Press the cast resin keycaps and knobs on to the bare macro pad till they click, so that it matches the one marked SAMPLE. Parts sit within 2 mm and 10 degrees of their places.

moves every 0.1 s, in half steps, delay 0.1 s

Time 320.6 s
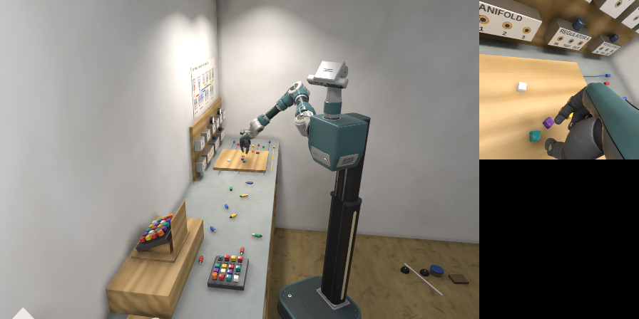C522 R510686747500600500443500582012t515528624i515566626m506543574r490540566l479539559e586584712

R531502605500530500500
R533506605500528500500
R533512605502528499500
R534520599502530499500
R527528582502526499500
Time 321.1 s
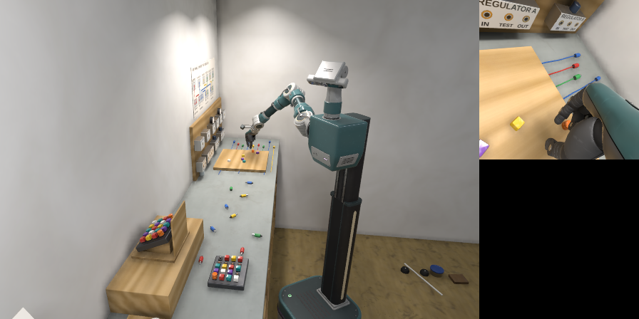C522 R519688776500600500466500594012t515528624i515566626m506543574r490540566l479539559e579587713

R522530563502520499500
R514528536502514499500
R506520515502508499500
R502510501502504499500
hold
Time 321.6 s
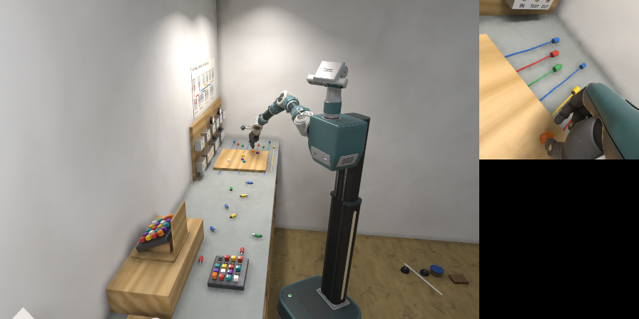C522 R523695791500600500482500598012t515528624i515566626m506543574r490540566l479539559e571597714

hold
hold
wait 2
R500498492
R499496488
hold
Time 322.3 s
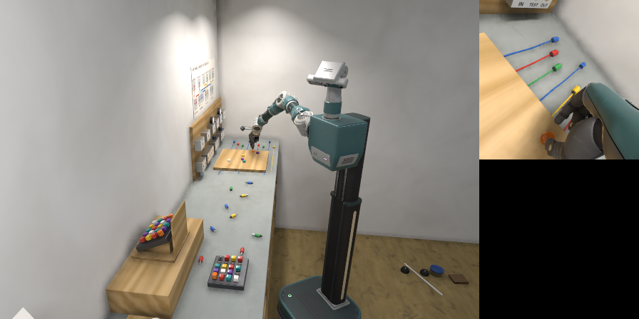C522 R523696791500600500482500598012t515528624i515566626m506543574r490540566l479539559e570598714

hold
hold
R507512494t500498500i500502500
R511524495t500497500i500503500
R509524495
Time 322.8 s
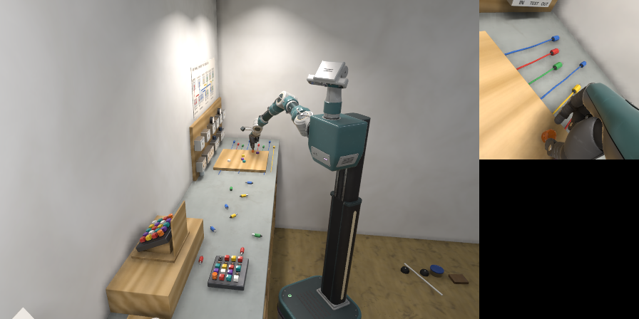C522 R524697791500600500482500598013t515527624i515567626m506543574r490540566l479539559e570597714

R505518495
R502512493
R500506492
R500502494
hold
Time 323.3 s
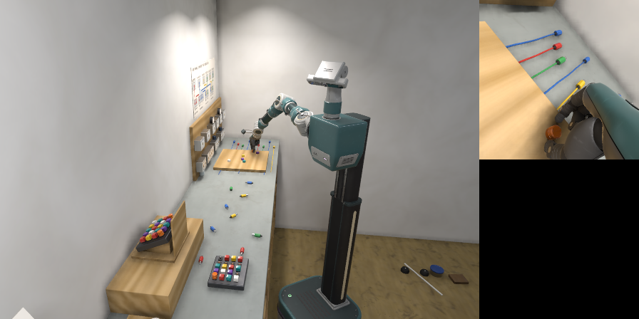C522 R525701791500600500482500598016t515525624i515569626m506543574r490540566l479539559e567600714

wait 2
Rt500504500i500496500
Rt500506500i500494500
Ri500494500
Rt500505500i500493500
Rt500504500i501493500
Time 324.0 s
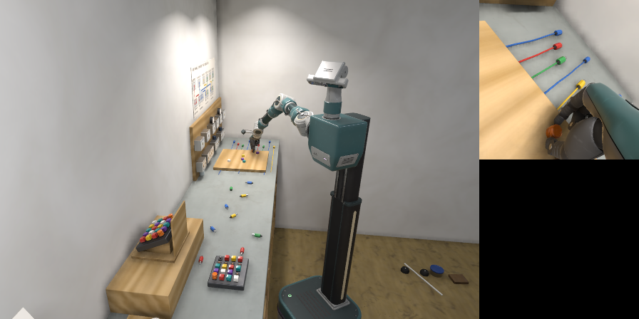C522 R525702791500600500482500598009t515530624i515564626m506543574r490540566l479539559e567600713

Rt500500499i500496499
Rt500506498i501492497r500500499
Rt501514496i502487495m500500497r500500497l500500497
R502496491t502519494i503484494l501500497
R502490491m500500497r500500497
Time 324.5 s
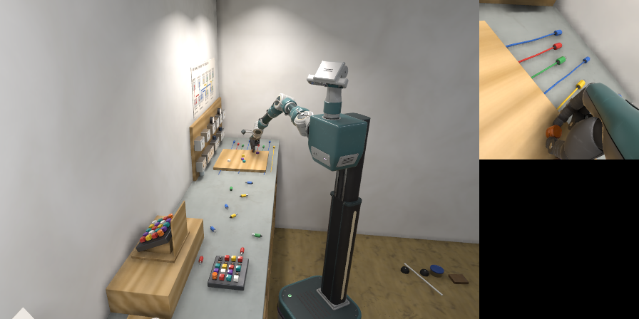C522 R525702791500600500482500598006t515530624i516559625m506543573r490540565l479539559e567600713

R502482493t502518494m500500497r500500497l501501498
R500472494i502484494m500500497l501500498
R500466494m500500497r500500497l500500498
R502474493m500500497r500500497l500500498
R500488494e509510504
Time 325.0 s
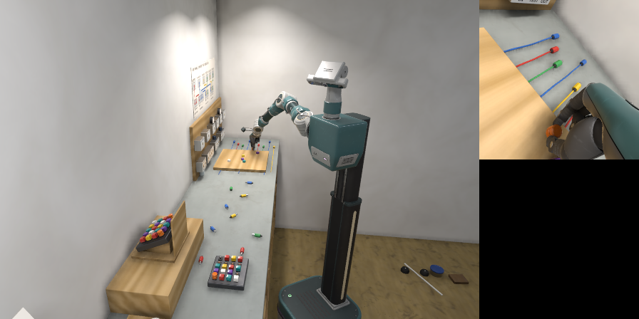C522 R525697791500600500482500598005t515532624i516559625m506544568r490540561l479539555e570597714

Rm500500497r500501497l500501498e502512501
hold
hold
R499484482500494500500m500501498r499501499l500501499
R494468464500488500500
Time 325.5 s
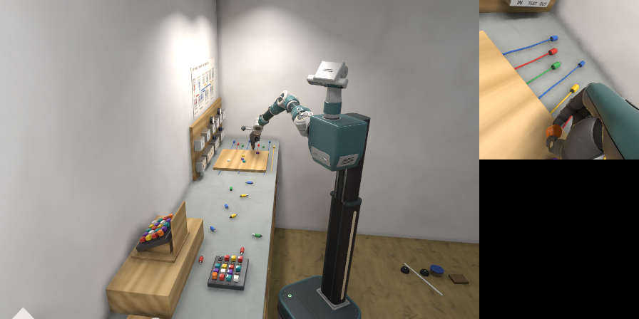C522 R525695791500600500482500598005t515532624i516559625m506544565r491541557l479541552e571597714

R486458435500480500500
R477462409500474500500r500502499
R471472390500470500500
R470482384498468501500e536472494
R469490382498468501500
